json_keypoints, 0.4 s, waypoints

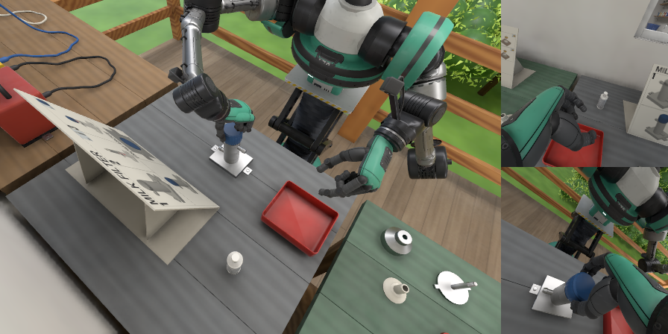R 475 -81 986, -2 2 -100, -98 19 2, 49, tips 17 13 125, 24 78 126, 6 77 126, -10 42 59, -22 41 53. L 511 185 1066, 36 -60 -72, -86 -52 1, 25, tips 15 -19 124, 16 -74 125, 6 -43 74, -10 -41 66, -22 -39 60. Base. Camera 825 174 1480, -49 -26 -83, -58 81 9
{"right": {"points": [477.1, -83.9, 1106.3, 509.0, -87.8, 985.6, 440.9, -74.5, 987.2], "thumb": [16.6, 13.4, 124.6], "index": [23.5, 78.1, 125.6], "middle": [5.8, 77.5, 125.7], "ring": [-10.1, 41.8, 58.5], "little": [-21.8, 40.9, 53.2]}, "left": {"points": [467.8, 257.5, 1151.8, 491.5, 174.0, 1066.0, 529.7, 197.0, 1065.7], "thumb": [15.1, -19.2, 124.2], "index": [15.6, -74.1, 125.0], "middle": [6.1, -43.5, 74.4], "ring": [-9.9, -40.5, 65.8], "little": [-21.6, -38.7, 59.5]}, "base": [0.0, 0.0, 0.000]}

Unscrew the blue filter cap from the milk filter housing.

{"right": {"points": [477.7, -83.0, 1105.9, 511.6, -76.9, 985.3, 439.1, -87.4, 986.6], "thumb": [15.9, 11.3, 124.7], "index": [23.6, 80.2, 125.6], "middle": [5.8, 79.5, 125.7], "ring": [-10.2, 41.8, 58.5], "little": [-21.6, 40.8, 52.5]}, "left": {"points": [467.3, 257.5, 1152.1, 490.9, 173.8, 1066.4, 529.4, 196.9, 1066.1], "thumb": [15.3, -18.8, 124.3], "index": [15.5, -74.2, 125.0], "middle": [6.0, -43.6, 74.5], "ring": [-9.9, -40.6, 65.9], "little": [-21.4, -38.6, 59.5]}}
